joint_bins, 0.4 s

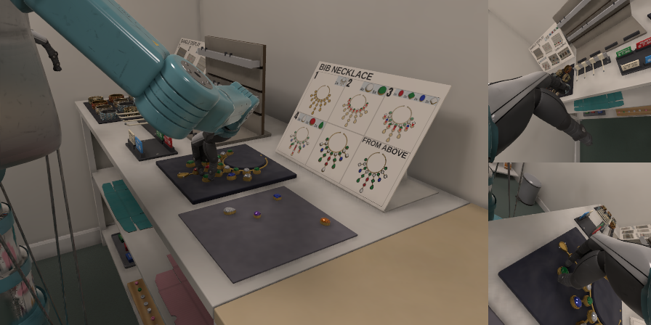R joints 16 48 -29 87 84 -61 -68, 394 -292 29, 0 0 -100, 29 96 0, 11, tips 15 28 125, 16 64 126, 7 44 67. L joints 8 39 -1 143 32 -100 32, 372 283 238, 0 0 -100, -100 0 0, 96, tips 15 12 123, 21 -106 124, 4 -106 125. Torso joints 399. Base. Camera -297 -807 418, 80 47 -39, 51 -86 0

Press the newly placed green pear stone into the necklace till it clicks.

134 127 126 136 122 125 141 38 128 129 127 127 127 127 128 128 131 128 128 128 128 128 128 128 255 128 128 128 128 128 128 128 128 128 128 128 128 128
